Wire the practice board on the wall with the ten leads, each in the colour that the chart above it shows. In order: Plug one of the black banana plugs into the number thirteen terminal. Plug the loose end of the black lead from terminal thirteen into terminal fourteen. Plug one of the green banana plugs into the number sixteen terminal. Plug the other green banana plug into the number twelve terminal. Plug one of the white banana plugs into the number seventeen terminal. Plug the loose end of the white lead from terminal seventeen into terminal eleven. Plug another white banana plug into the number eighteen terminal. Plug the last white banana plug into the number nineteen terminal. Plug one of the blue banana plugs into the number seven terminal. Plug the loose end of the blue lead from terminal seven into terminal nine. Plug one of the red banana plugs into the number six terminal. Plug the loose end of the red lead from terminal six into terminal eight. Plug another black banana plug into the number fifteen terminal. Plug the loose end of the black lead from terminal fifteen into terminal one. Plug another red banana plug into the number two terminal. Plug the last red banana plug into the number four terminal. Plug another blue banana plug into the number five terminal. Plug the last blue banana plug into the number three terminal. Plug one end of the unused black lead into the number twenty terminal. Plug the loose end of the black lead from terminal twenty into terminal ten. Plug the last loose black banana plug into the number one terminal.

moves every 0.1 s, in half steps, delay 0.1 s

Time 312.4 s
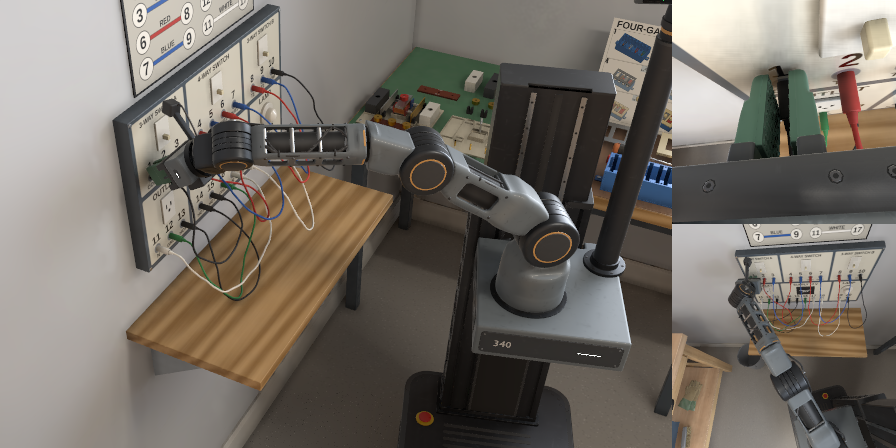C538 R417720565423554535542500591011e537708560

R501498502
R504498499
R506498498
hold
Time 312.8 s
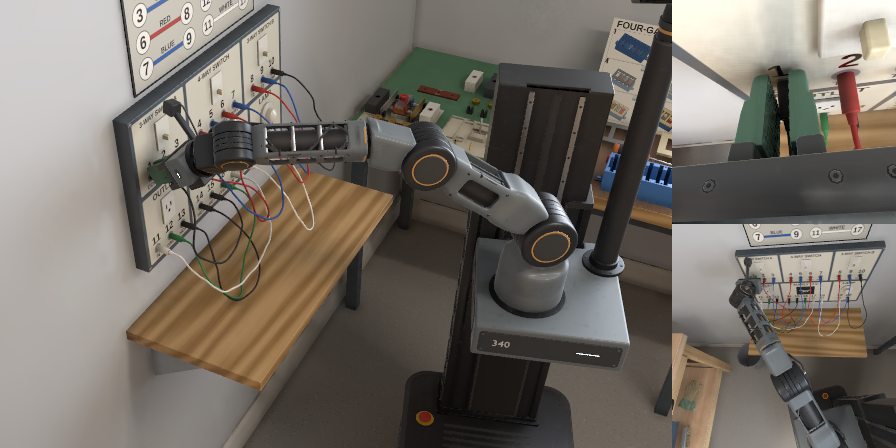C538 R417720565423553534541501591011e539705560

hold
R506498498499502498510
R506498498499500498507
hold
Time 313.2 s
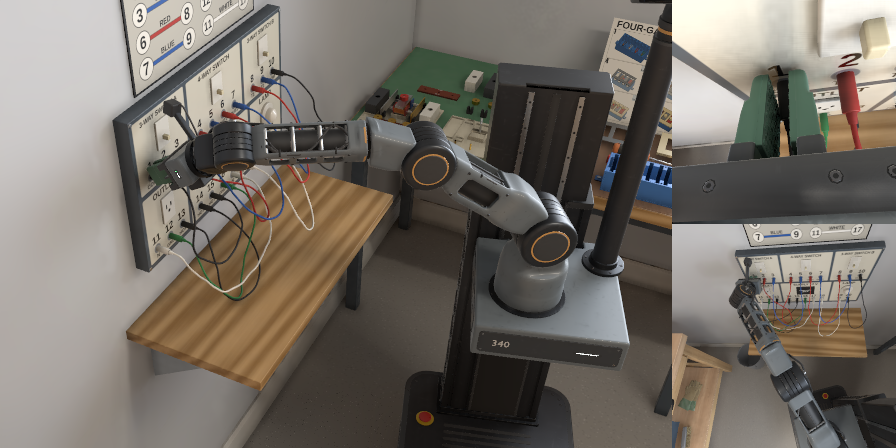C538 R417720565423553535541501591011e539705560

hold
R505496497
R517488493500502500500
R534474487500502500506
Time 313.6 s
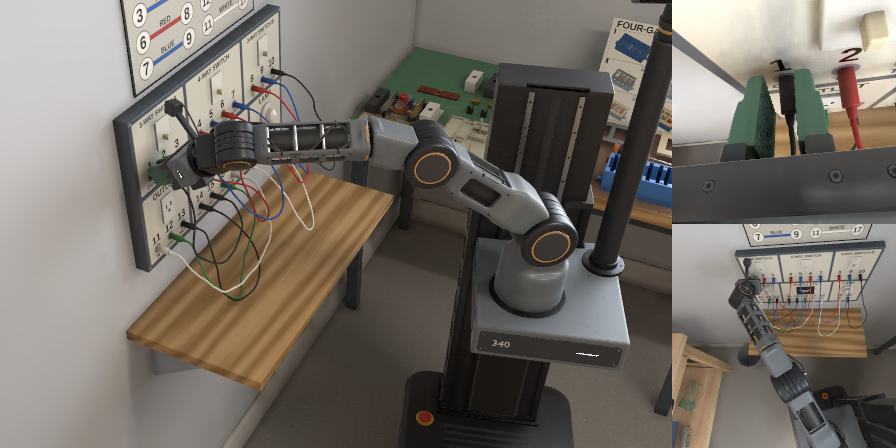C538 R419720564423554534541500591018e540704560

R552460478
R563456471500500500532
R568454469
R570456469
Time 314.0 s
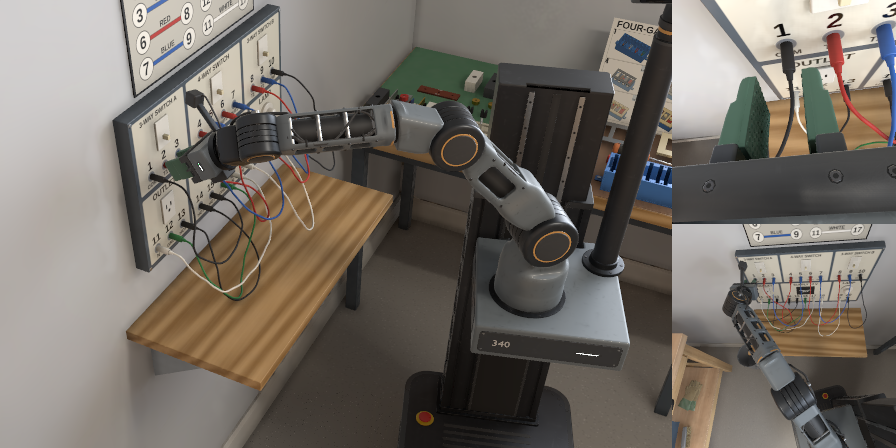C538 R430711559423553535541501591031e550694559

R566462470
R559468472
R546474479
R533482485
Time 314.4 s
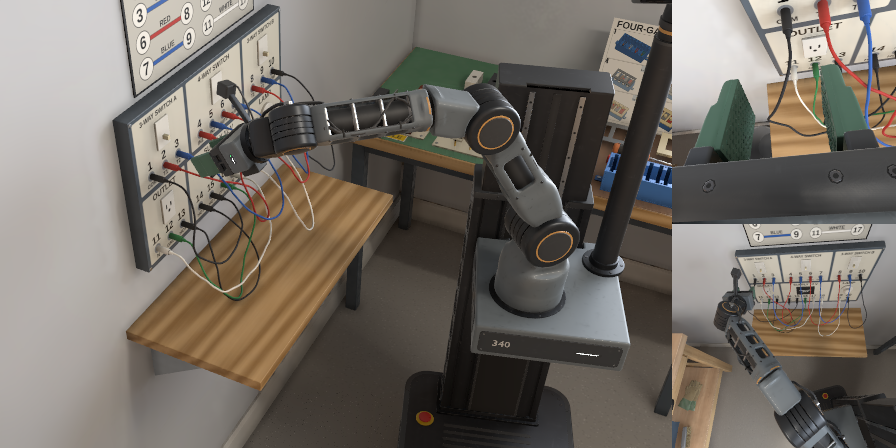C538 R444703553423553535541501591050e563685558

R519492493
R505496497
hold
hold
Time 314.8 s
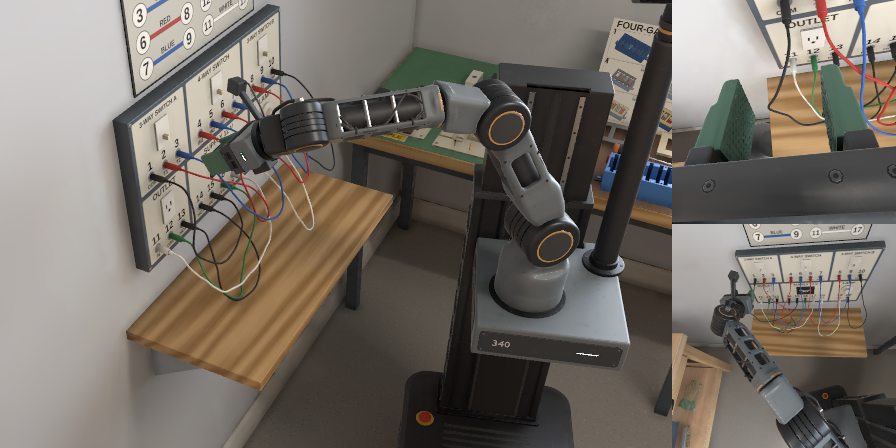C538 R448701551423553535541501591050e567682558

hold
hold
hold
hold
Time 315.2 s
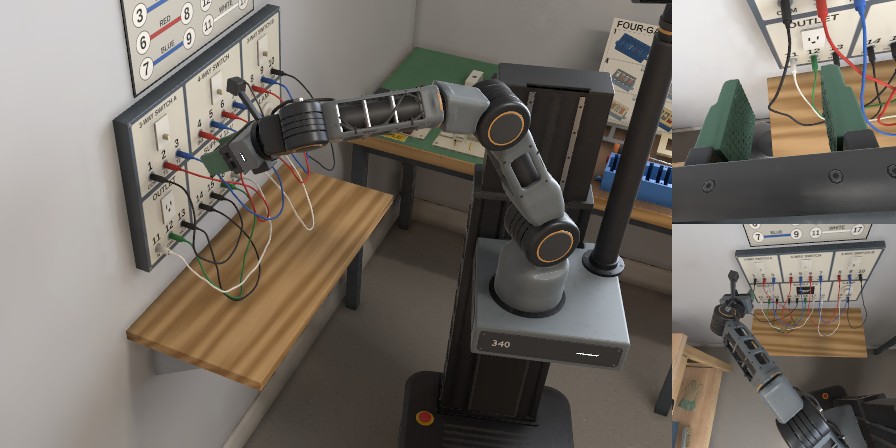C538 R448701551423553535541501591050e567683558

hold
hold
hold
hold
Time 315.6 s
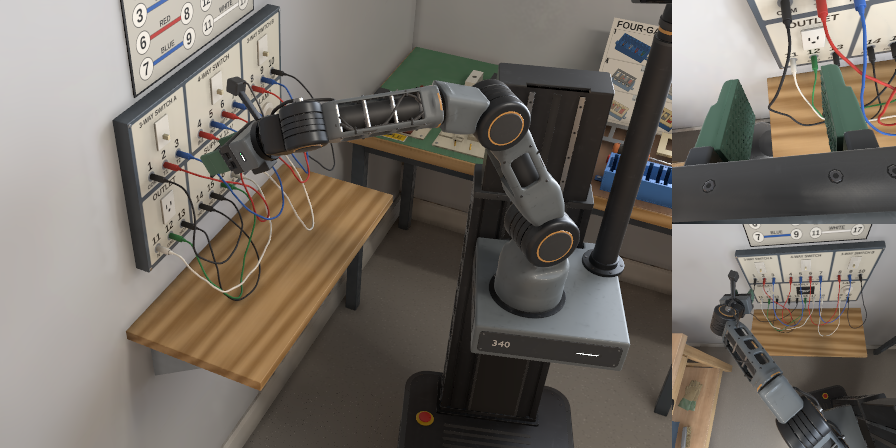C538 R448701551423553535541501591050e567683558

done
